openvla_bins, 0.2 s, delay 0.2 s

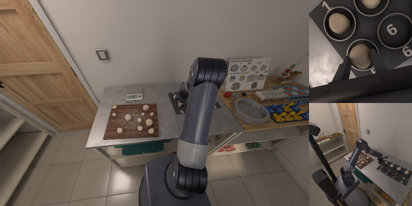R 222 -10 878, 6 40 92, 98 12 -12, 45. Base. Head -10 48. Camera 707, 0 -67 -74

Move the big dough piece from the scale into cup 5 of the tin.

129 134 133 128 128 128 101 128 128 128 128 128
